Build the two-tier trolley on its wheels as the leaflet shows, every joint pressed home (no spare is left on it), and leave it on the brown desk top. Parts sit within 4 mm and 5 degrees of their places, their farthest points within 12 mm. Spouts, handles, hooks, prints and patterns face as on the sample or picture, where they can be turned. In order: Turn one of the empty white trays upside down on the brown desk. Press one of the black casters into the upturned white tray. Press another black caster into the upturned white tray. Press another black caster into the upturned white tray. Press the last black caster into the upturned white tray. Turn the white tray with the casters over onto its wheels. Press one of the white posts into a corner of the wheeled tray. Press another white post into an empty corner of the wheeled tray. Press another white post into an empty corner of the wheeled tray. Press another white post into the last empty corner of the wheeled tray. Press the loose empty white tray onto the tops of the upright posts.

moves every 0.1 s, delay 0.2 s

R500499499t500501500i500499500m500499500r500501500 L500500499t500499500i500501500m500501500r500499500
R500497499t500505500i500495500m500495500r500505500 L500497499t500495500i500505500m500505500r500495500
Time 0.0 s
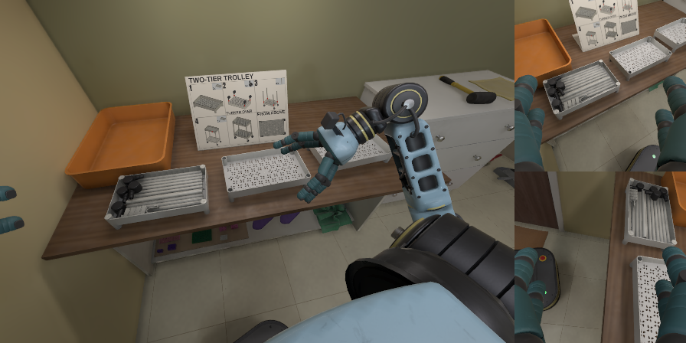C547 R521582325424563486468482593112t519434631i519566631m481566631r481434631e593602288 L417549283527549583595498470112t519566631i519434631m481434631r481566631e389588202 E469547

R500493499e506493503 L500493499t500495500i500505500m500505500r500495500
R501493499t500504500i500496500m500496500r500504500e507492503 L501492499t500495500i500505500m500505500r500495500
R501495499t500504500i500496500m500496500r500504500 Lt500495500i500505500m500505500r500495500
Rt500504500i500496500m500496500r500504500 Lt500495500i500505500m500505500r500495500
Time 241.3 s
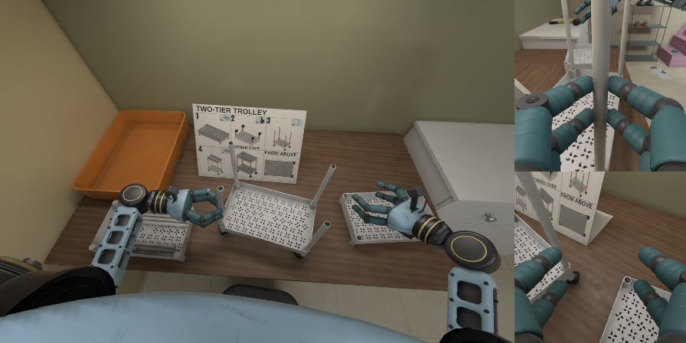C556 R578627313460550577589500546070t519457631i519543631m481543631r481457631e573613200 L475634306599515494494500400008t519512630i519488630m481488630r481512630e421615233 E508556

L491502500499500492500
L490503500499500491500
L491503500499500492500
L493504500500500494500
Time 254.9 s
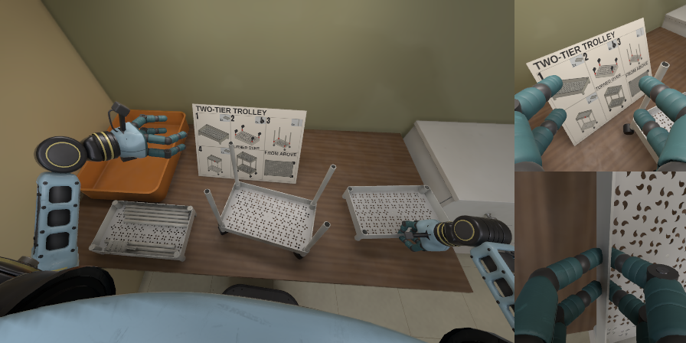C556 R622666296499597524495476597000t519496629i519508631m481508630r481496629e609596210 L445598344561541567574501432069t519543631i519457631m481457631r481543631e411612240 E508556

B497501499
B488503496
B474505491
B461508486
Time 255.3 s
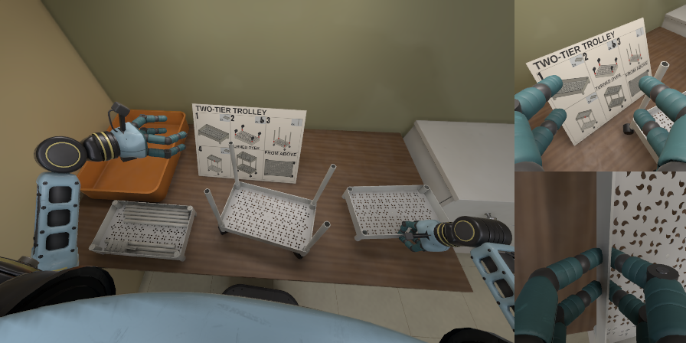C556 R622666296499597524495476597000t519496629i519508631m481508630r481496629e609596209 L444598344561542567574501432069t519543631i519457631m481457631r481543631e410612239 E508556

B450511482
B443513479
B439514477
B438514477
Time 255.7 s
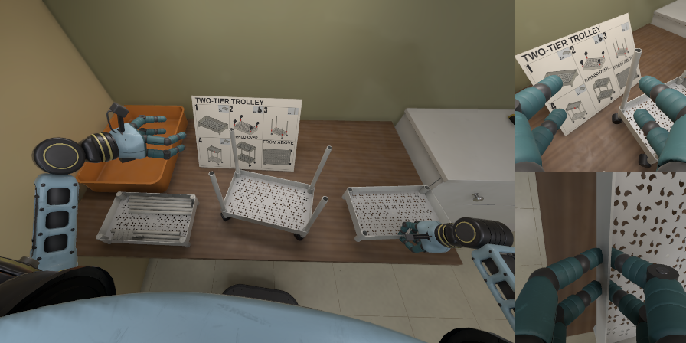C556 R621666295498597524495476597000t519496629i519508631m481508630r481496629e610596212 L444597343561541567574501432069t519543631i519457631m481457631r481543631e411612241 E508556

Ri500460465r500536470 B440514478
B445513480
B453511483
B464508487
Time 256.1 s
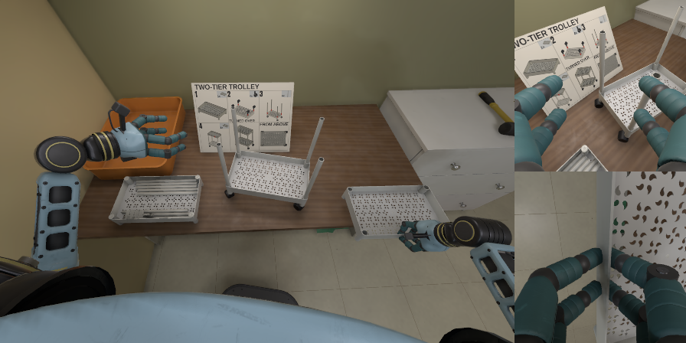C556 R622666297499597524495476597000t519496629i519508630m481507630r481496629e610596214 L445597344561541567574501432069t519543631i519457631m481457631r481543631e412612242 E508556

B477504491
B490502496
hold
L501501504
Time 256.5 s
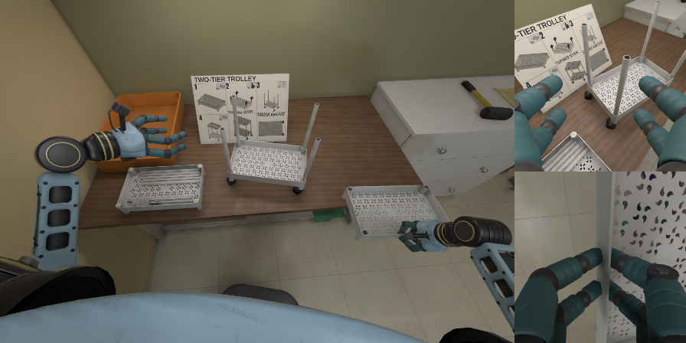C556 R622665297499597525495475597000t519496629i519508630m481507630r481496629e610597212 L445597344562541567574501432069t519543631i519457631m481457631r481543631e412612242 E508556

hold
hold
Rt500525483i500460464m500460465 L499498496500500500500
hold
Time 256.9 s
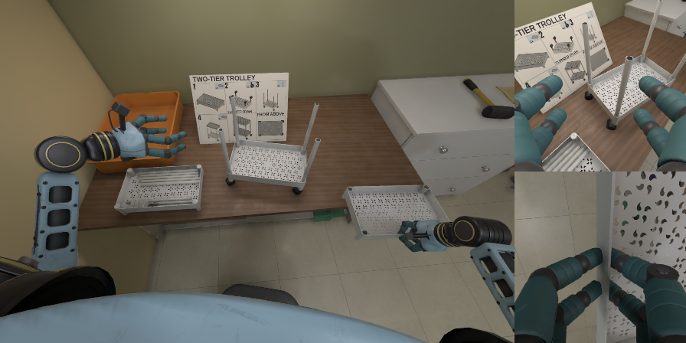C556 R622666296499597524495476597000t519496629i519508630m481507630r481496629e609596209 L444598344561542567574500432069t519543631i519457631m481457631r481543631e410611239 E508556

hold
hold
R495488498501498502500
R489476495501495505500
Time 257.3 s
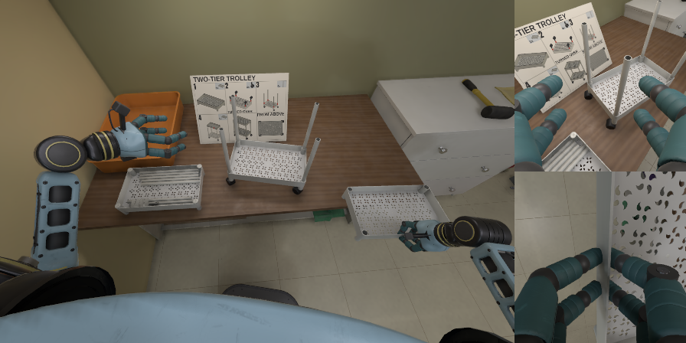C556 R622666296499597524495476597000t519496629i519508630m481507630r481496629e609596210 L445597344561542567574500432069t519543631i519457631m481457631r481543631e410611240 E508556

R482460493501492509500
R478450492502490512500
R473443493502489513500
R470440494502489514500
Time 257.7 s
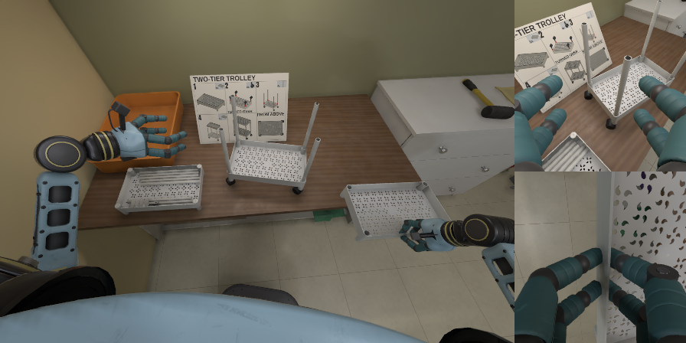C556 R618657295491597524491475596000t519496629i519508630m481507630r481495629e610594207 L445597344561542567574500432069t519543631i519457631m481457631r481543631e410611240 E508556

R466440496502489513500
R464441498502491512500
R461443501502492510500i499460463m499460465r499535471
R458445505503493509500
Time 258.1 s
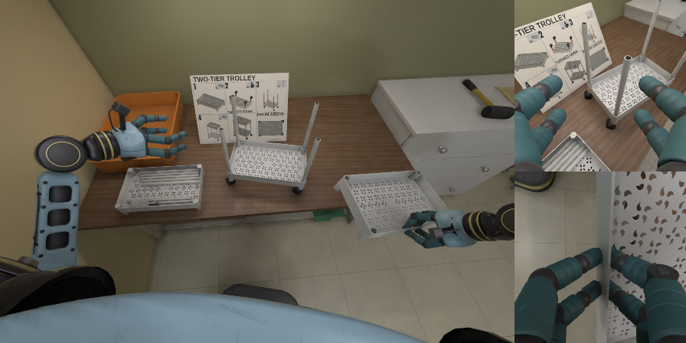C556 R609640294476594524484471595000t519496629i519508630m481507630r481495629e612590204 L445597344561542567574500432069t519543631i519457631m481457631r481543631e410611240 E508556

R455448508503495508500
R452451511503497507500
R449455515503499505500
R447458518503501503500
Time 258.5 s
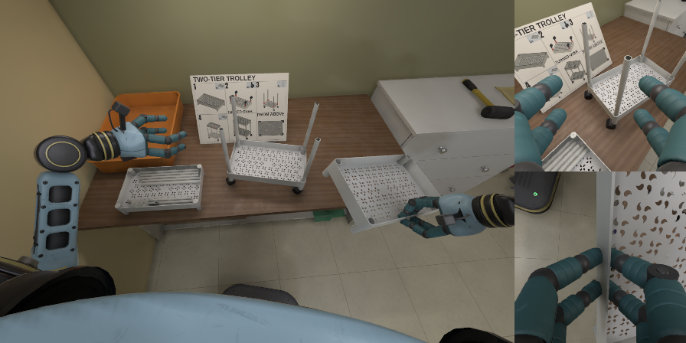C556 R596622295465590524480467592000t519496629i519508630m481507630r481495629e614589207 L445597344561542567574500432069t519543631i519457631m481457631r481543631e410611240 E508556

R445462522504502501500
R444465524504504500500
R444469526504506499500e514476556
R444473528503508498500e501494567
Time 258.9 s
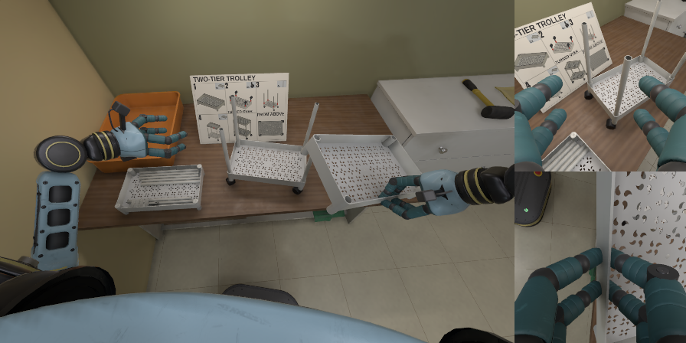C556 R576607302463589527481464591000t519496629i519508630m481507630r481495629e620585217 L445597344561542567574500432069t519543631i519457631m481457631r481543631e410611240 E508556

R443477531504510496500e483513578
R442479534504510494500
R440480535504511493500
R439481535504511492500e455500585
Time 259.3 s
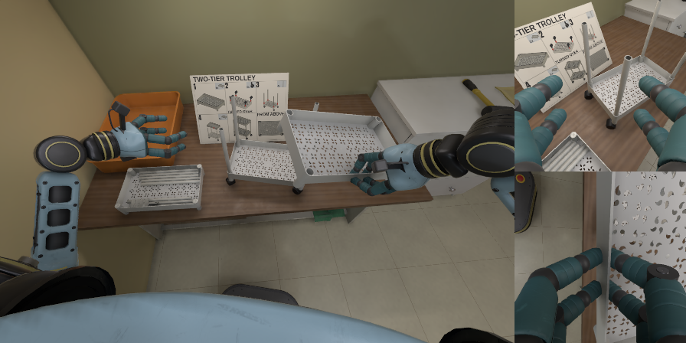C556 R558599312469589533488462592000t519496629i519508630m481507630r481495629e621581238 L445597344561542567574501432069t519543631i519457631m481457631r481543631e410611240 E508556

R439482535504511492500t501525484i499459463m499460465r499535471e454484579
R440483535505511492500e456468571
R441483535505512492500e455457564
R442483535505512492500e449455557
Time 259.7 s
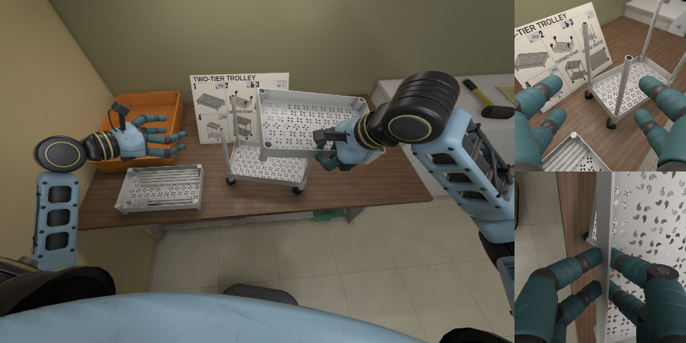C556 R539593324482591539496460592000t519496629i519508630m481507630r481495629e607584266 L445597344561542567574500432069t519543631i519457631m481457631r481543631e411611239 E508556

R443484534504512492500e443455549
R445486534504511492500e441459539
R453495529505509493500e447470527
R464506523507507495500
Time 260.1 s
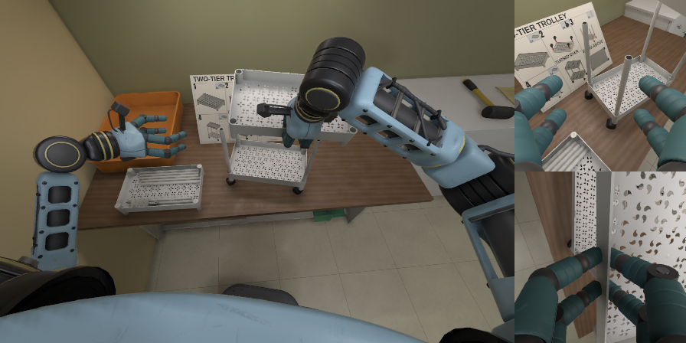C556 R520588336497590543505457590000t519496630i519508630m481507630r481495629e591570286 L445597343561542567574500432069t519543631i519457631m481457631r481543631e411611239 E508556

R479517514507505497500
R491522508507502499500
R498517503
hold
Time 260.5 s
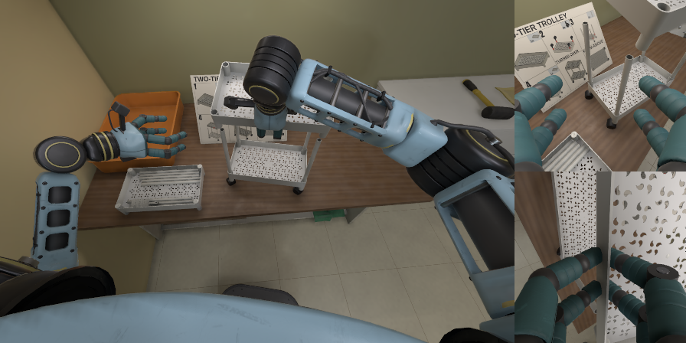C556 R509591343506588548509452587000t519496630i519508630m481507630r481495629e576563293 L445598343561542567574500432069t519543631i519457631m481457631r481543631e411611239 E508556

R501502499
Ri499459462m499460465r499535472
hold
hold
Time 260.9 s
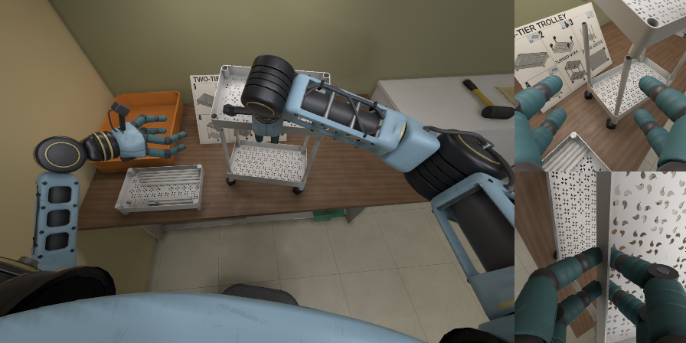C556 R508595344506586550509449586000t519496630i519508630m481507630r481495629e575565293 L445598343561542567574500432069t519543631i519457631m481457631r481543631e411611239 E508556

hold
hold
R502499499
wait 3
R502503501500501500500
R503507503500502500500
R503508504
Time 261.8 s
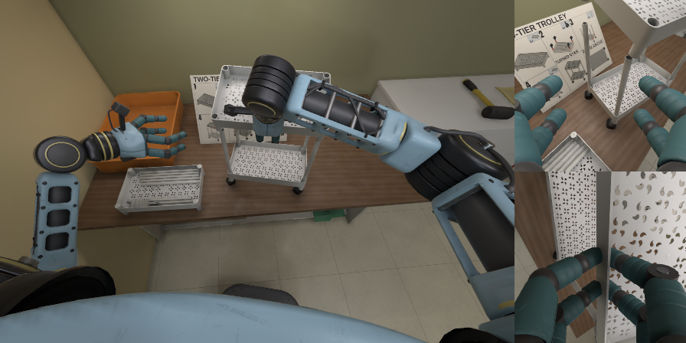C556 R509595344506586550509449586000t519496630i519508630m481507630r481495629e576565293 L445598343561542567574500432069t519543631i519457631m481457631r481543631e411611239 E508556

R502507503
R502504503500501500500
R501502503499500500500
R502501504495500500500
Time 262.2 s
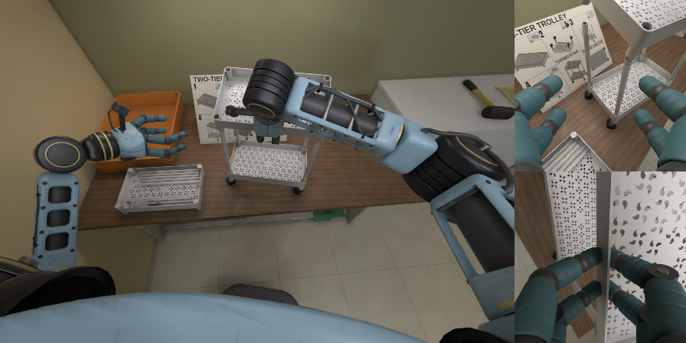C556 R509597346507586550510450586000t519496630i519508630m481507630r481495629e576566292 L445598343561542567574500432069t519543631i519457631m481457631r481543631e411611239 E508556

R502500505492500501500
R502499506489500502500
R502498506487500502500t500524485i499459461m499460465
R502498506486500502500
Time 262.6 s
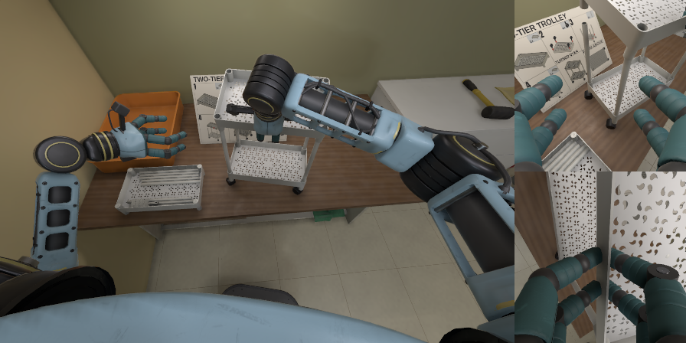C556 R510598347507589546511454588000t519496630i519508630m481507630r481495630e574566293 L445598343561542567574500432069t519543631i519457631m481457631r481543631e411611239 E508556

R502498506486500502500
R502499505489500501500
R502500503493500501500
R501500501497500500500
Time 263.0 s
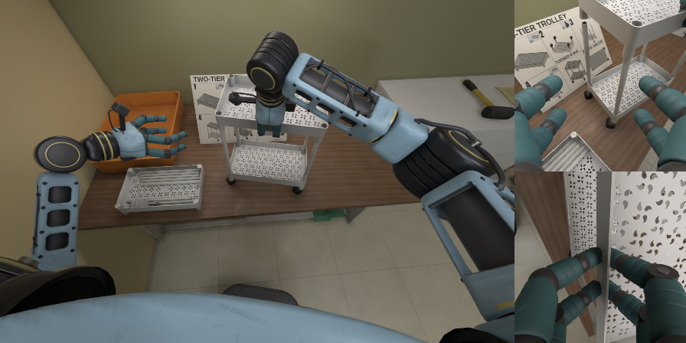C556 R510598350504595531512469594000t519496630i519508630m481507630r481495630e571565294 L445598343561542567574500432069t519543631i519457631m481457631r481543631e411611239 E508556

hold
hold
hold
hold
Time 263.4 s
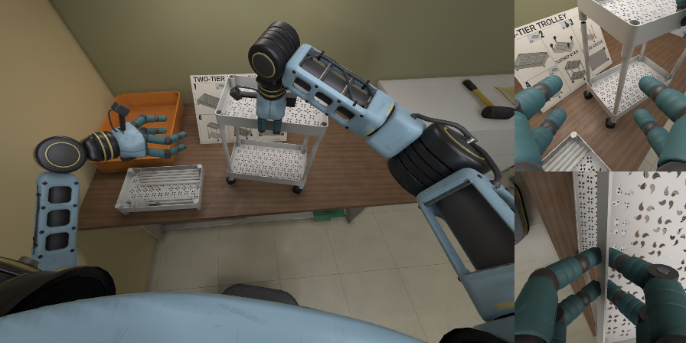C556 R510598350503597524512476596000t519496630i519508630m481507630r481495630e569564294 L445598343561542567574500432069t519543631i519457631m481457631r481543631e411611239 E508556

hold
hold
hold
R501499497503500499500
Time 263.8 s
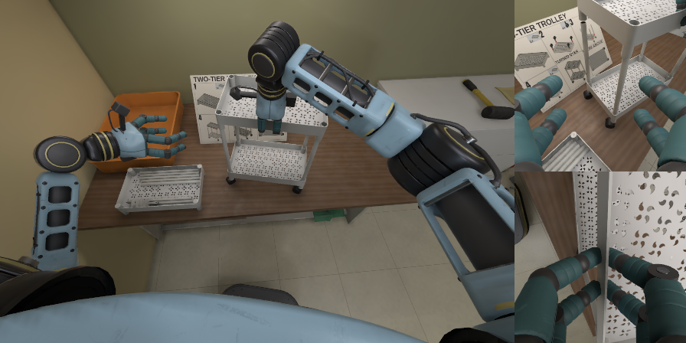C556 R510598351503597524512475596000t519496630i519508630m481507630r481495630e569564294 L445598343561542567574500432069t519543631i519457631m481457631r481543631e411611239 E508556

R501498495507500498500
R501499492512500498500
R500500490515499498500e515503497
R500501491513499498500
R500501495508499498500
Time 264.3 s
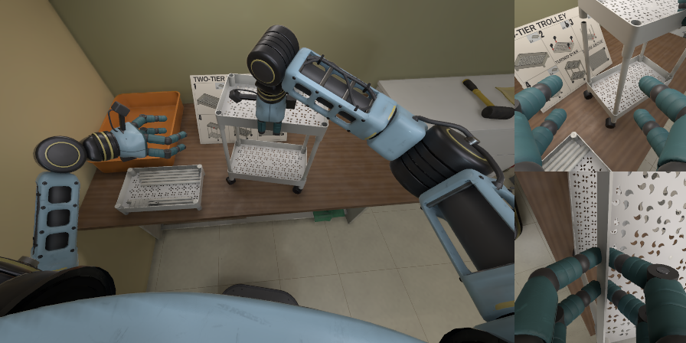C556 R510598350505595530512469594000t519496630i519508630m481507630r481495630e571564294 L445598343561542567574500432069t519543631i519457631m481457631r481543631e411611239 E508556

R500501500501500498500
R500500503495501499500
R501499504490501500500
R502498505488501502500
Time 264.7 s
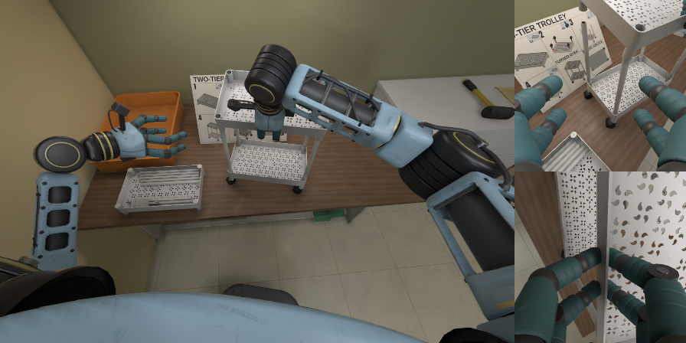C556 R510598348506591541510459590000t519496630i519508630m481507630r481495630e573565293 L445598343561542567574500432069t519543631i519457631m481457631r481543631e411611239 E508556

R502497505486500502500
R502497506487500502500
R502498504489500502500
R501500503493500501500
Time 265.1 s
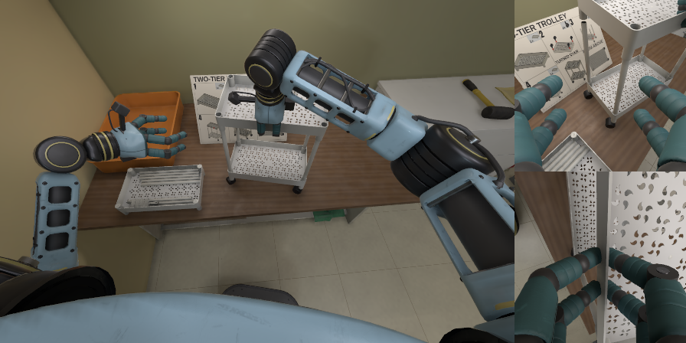C556 R510598350506596528512471595000t519496630i519508630m481507630r481495630e570563294 L445598343561542567574500432069t519543631i519457631m481457631r481543631e411611239 E508556

hold
R501500499499500500500
hold
hold
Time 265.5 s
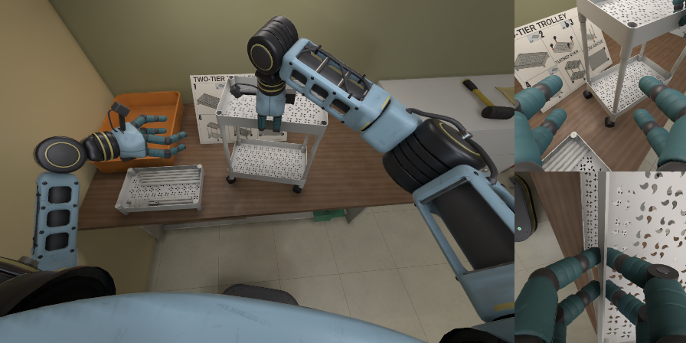C556 R510598351504598518512482598000t519496630i519507630m481507630r481495630e566562295 L445598343561542567574500432069t519543631i519457631m481457631r481543631e411611239 E508556

hold
hold
hold
hold
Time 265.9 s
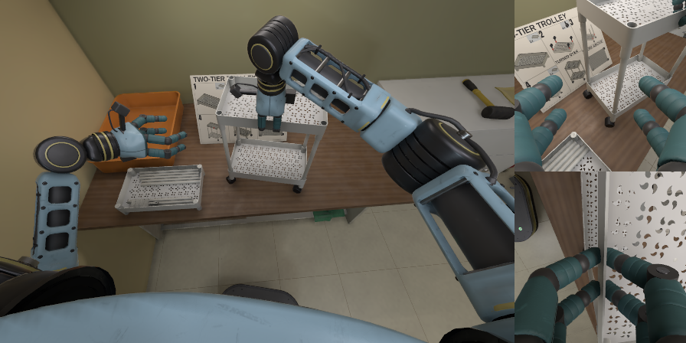C556 R510598351504598518512482598000t519496630i519507630m481507630r481495630e566562295 L445598343561542567574500432069t519543631i519457631m481457631r481543631e411611239 E508556

R501500499
hold
R501500499500500500500t500521488i499465471m499466474r499530479
Rt500508496i500484491m500485492r500513493
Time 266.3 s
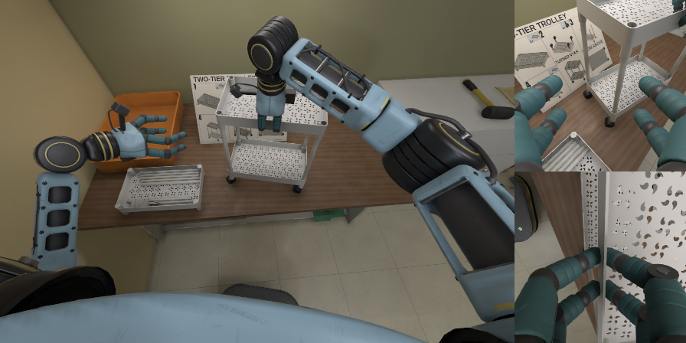C556 R510598351504598518512482598000t519496630i519507630m481507630r481495630e566562295 L445598343561542567574500432069t519543631i519457631m481457631r481543631e411611239 E508556

Rt500499500i500501500m500501500r500499500
Rt500497500i500503500m500503500r500497500
Rt500496500i500504500m500504500r500496500
Rt500485500i500513500m500513500r500486500
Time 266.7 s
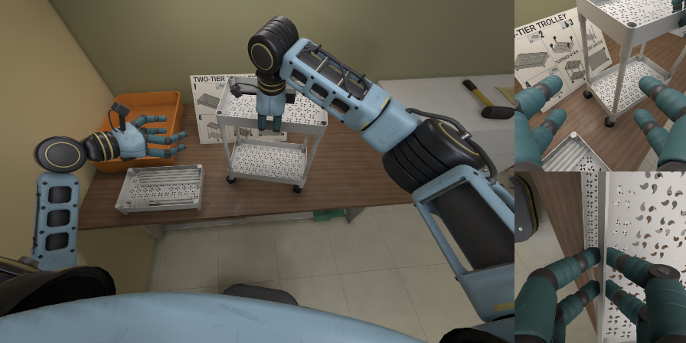C556 R510598352504598517512482598000t519494630i519509630m481509631r481493630e566562295 L445598343561542567574500432069t519543631i519457631m481457631r481543631e411611239 E508556

Rt500485500r500486500
Rt500490500i500507500m500508500r500490500
Ri500502500m500503500
Rt500500501i500500501r500499501
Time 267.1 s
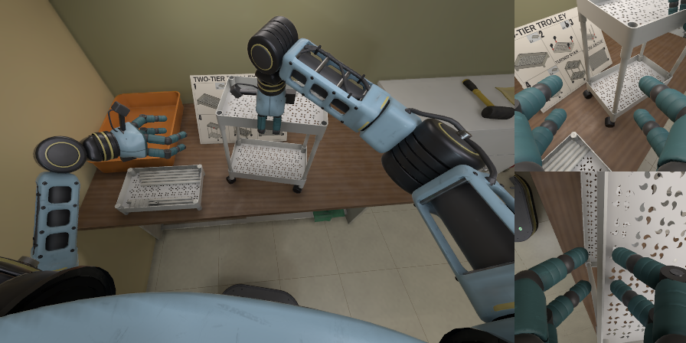C556 R510598352504598517512482598024t519480630i519520630m481519631r481481630e566562295 L445598343561542567574500432069t519543631i519457631m481457631r481543631e411611239 E508556

hold
hold
R501499499
hold
R501498498
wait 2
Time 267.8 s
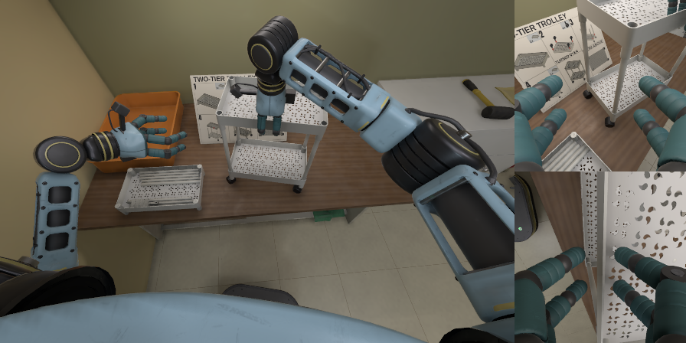C556 R510598352504598518512482598026t519479631i519521631m481521631r481479631e566562295 L445598343561542567574500432069t519543631i519457631m481457631r481543631e411611239 E508556

hold
R501489499 L508493504499502499500t500495500i500505500m500505500r500495500
R501478498 L516487512498505499500t500494500m500506500
R501466498500500501500 L527478521496509498500i500505500r500495500
R502460500500500502500 L535473528494511498500t500495500i500505500m500505500r500495500
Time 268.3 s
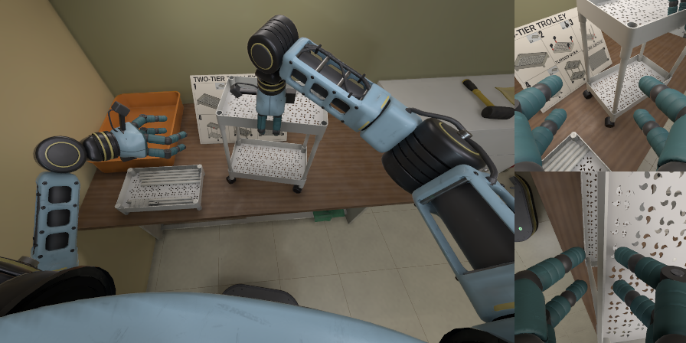C556 R510597351504598518512482598026t519479631i519521631m481521631r481479631e566562295 L445597344562542567573500432068t519542631i519458631m481458631r481542631e411611240 E508556

R506460506500500507500 L541469533493513499500t500495500i500505500m500505500r500495500
R512464513499499513500t500506500i500494500m500496501r500506500 L545469535493514501500t500495500i500505500m500505500r500495500
R520472518499499518500 L548470535494515505500t500495500i500505500m500505500r500495500
R526478521498499520500t500506500i500494500m500495500r500506500 L550473535494516508500t500495500i500505500m500505500r500495500
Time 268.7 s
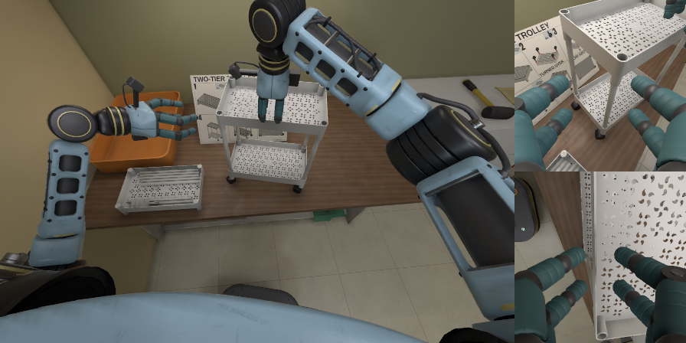C556 R510585352501598518512482598026t519479631i519521631m481521631r481479631e565556295 L456590352570544556565494424055t519535631i519464631m481464631r481536631e408608258 E508556

R533485522498499521500t500506500i500494500m500494500r500506500 L551476535494516511500t500495500i500505500m500505500r500495500
R538490523497498521500t500505500i500494500m500494500r500506500 L550480535495515514500t500495500i500505500m500505500r500495500
R544496524497498521500t500502500i500498500m500497500r500502500 L546484533496513517500t500495500i500505500m500505500r500495500
R548502524496499520500t500506498i500492497m500491497r500509497 L543490530497510519500t500495500i500505500m500505500r500495500
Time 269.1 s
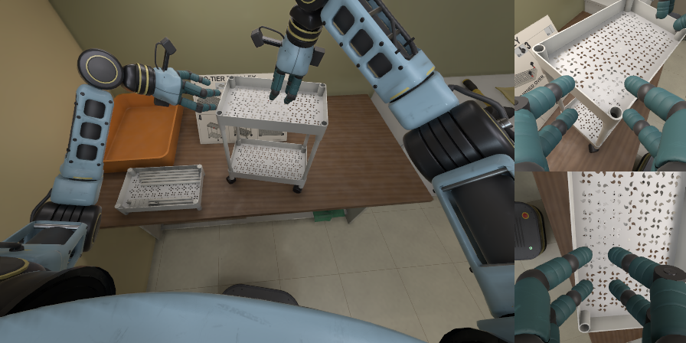C556 R517577359480597515514488598012t519486631i519514631m481516631r481485631e571555295 L472581364575553539551491414043t519529631i519470631m481470631r481531631e411596283 E508556

R548512522496499517500t500501500i500499500m500498500r500502500 L538499526498508519500t500495500i500505500m500505500r500495500
R543521518496499514500m500499500 L533509521499506518500t500495500i500505500m500505500r500495500
R530526511497500509500r500498501 L522518514500503513500t500495500i500505500m500505500r500495500
R516525505 L512522507t500496500i500505500m500505500r500495500
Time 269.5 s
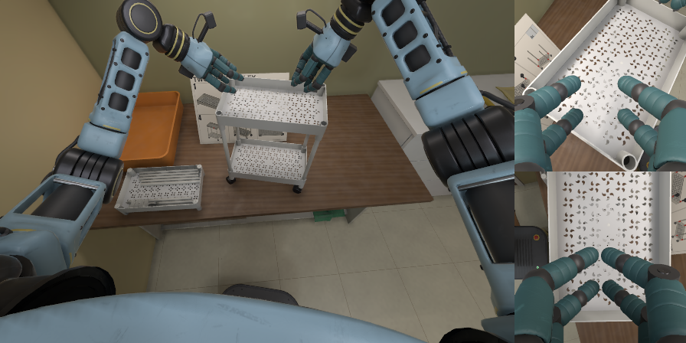C556 R531577367458590510515496599001t519491630i519508630m481509630r481492630e576556293 L486578375567569526540496408031t519523631i519475631m481475631r481525631e423582301 E508556

R505518500 L504517502t500495500i500505500m500505500r500495500
L500509499t500496500i500505500m500505500r500495500
L499503498t500496500i500505500m500505500r500495500
Lt500495500i500505500m500505500r500495500
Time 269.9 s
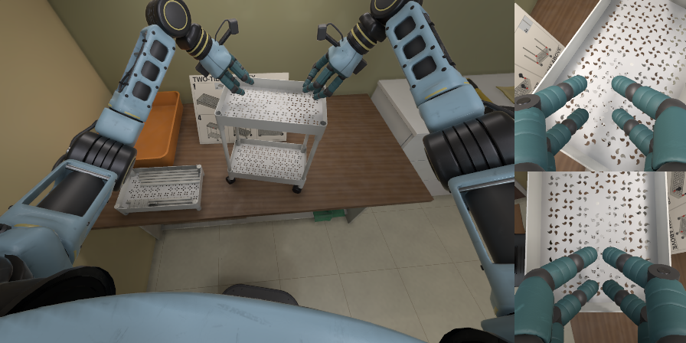C556 R538585370450586507515500599004t519490631i519510631m481510631r481490631e577558293 L491585379560576524537500407020t519517631i519481631m481481631r481519631e429578304 E508556

Li500505500m500505500r500495500
Lt500497500i500505500m500505500r500495500
Lt500497499i500505498m500505498r500495498
Lt500492497i500513495m500512495r500487495
